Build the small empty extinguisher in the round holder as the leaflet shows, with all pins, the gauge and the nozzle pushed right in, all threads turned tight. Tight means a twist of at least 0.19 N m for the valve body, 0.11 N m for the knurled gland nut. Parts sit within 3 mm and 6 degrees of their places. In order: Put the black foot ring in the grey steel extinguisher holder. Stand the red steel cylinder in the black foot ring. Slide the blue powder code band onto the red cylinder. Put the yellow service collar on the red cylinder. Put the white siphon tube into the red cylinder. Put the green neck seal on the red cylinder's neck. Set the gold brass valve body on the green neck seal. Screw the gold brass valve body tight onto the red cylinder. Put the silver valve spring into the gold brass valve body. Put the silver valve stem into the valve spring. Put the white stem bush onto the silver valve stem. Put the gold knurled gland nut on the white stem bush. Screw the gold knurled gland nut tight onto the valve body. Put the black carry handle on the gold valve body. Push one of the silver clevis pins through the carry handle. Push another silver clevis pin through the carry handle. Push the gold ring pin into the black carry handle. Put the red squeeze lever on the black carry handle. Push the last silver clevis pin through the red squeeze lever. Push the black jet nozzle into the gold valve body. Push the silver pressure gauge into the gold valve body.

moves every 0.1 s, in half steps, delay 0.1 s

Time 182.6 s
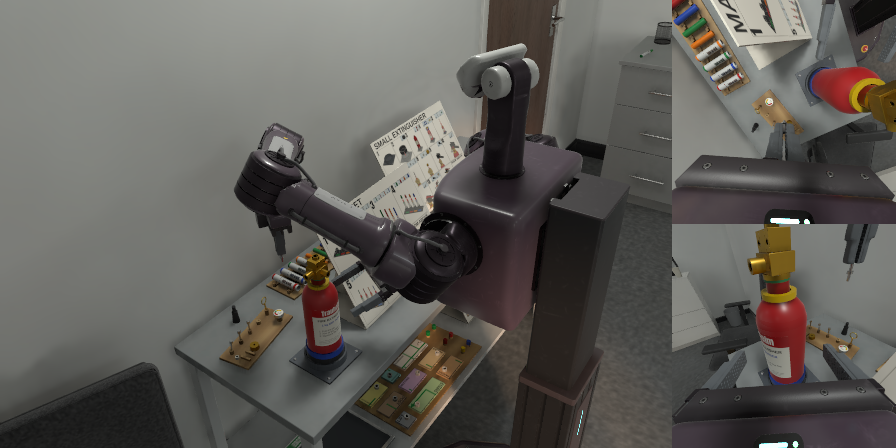C533 R488731522413535466464499593110e588683607 L456704538500600501532501405004e466618465

L561424441497496499500e530442444
L560430436499496498500e531448437
L558442433499496498500e529458433
L551456432e520476438
L538474446499498498500
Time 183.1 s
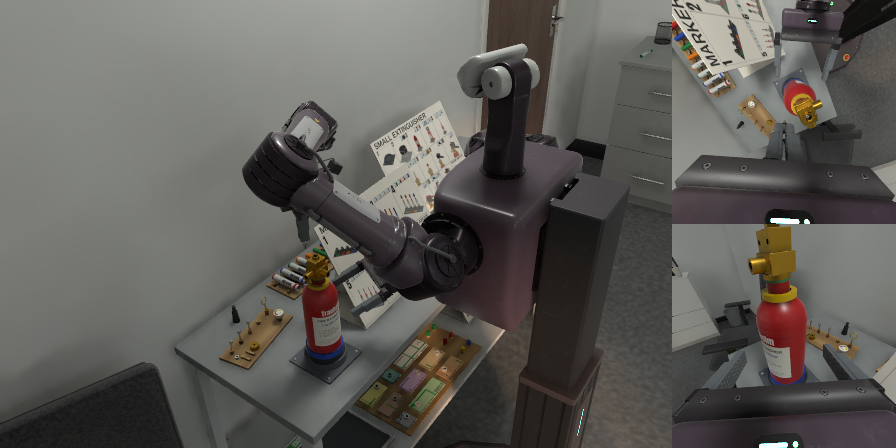C533 R488731522413535466464499593110e588683607 L472687522499600500535501406004e474605446

L526490465499496498500
L515500482
L508504493
hold
hold
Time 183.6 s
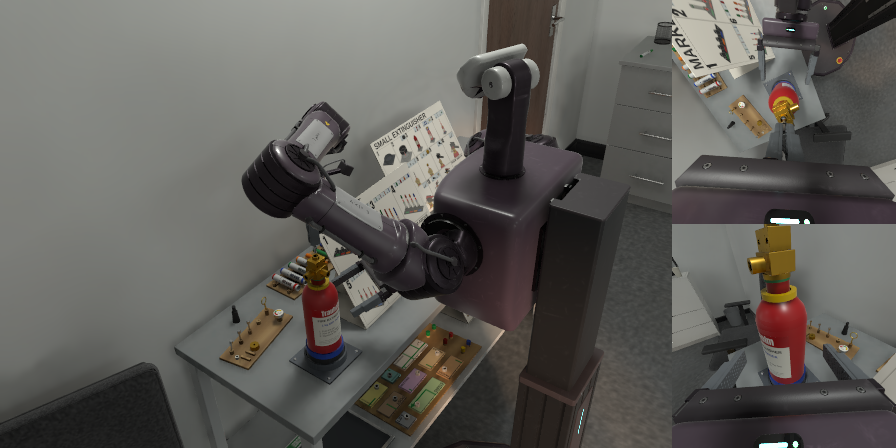C533 R488731522413535466464499593110e588683607 L476686517500600500536500407004e474606442

hold
L501502497
L501504497
L502510499
L502514499
L502514499
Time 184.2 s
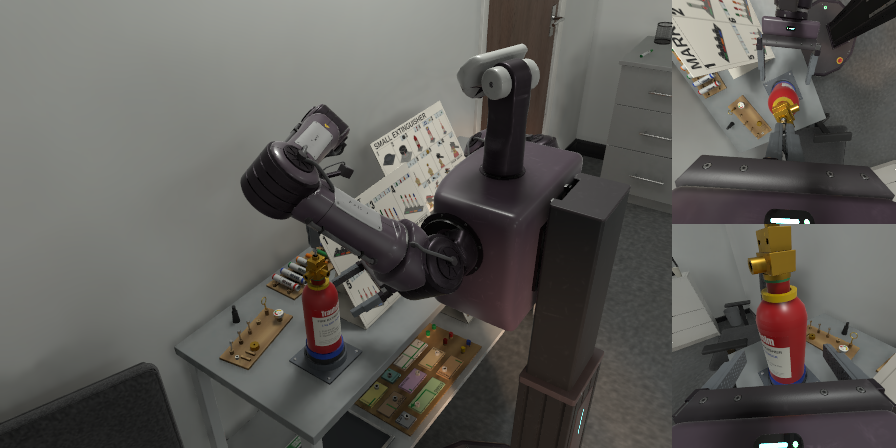C533 R488731522413535466464499593110e588683607 L476688517500600500536500407004e473607442

L502512499
L502510499
L502508499
L502506499
L502508499
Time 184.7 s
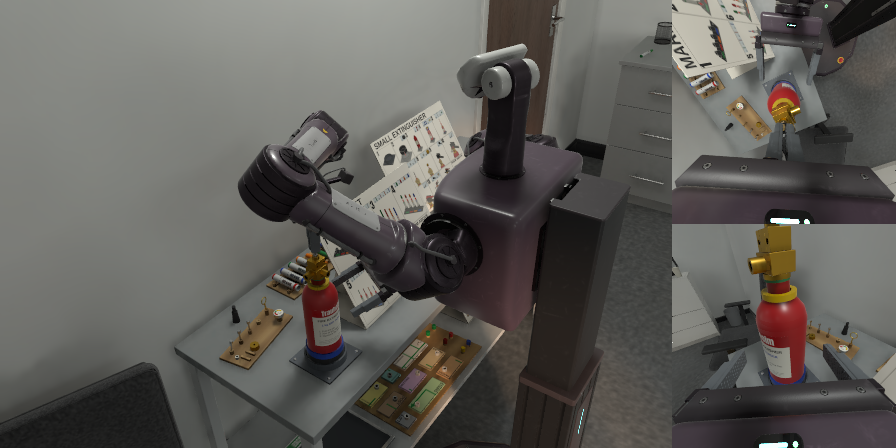C533 R488731522413535466464499593110e588683607 L476691517500600500536500407004e472608443

L502508499
L502508499
L503506498
L503504498
hold
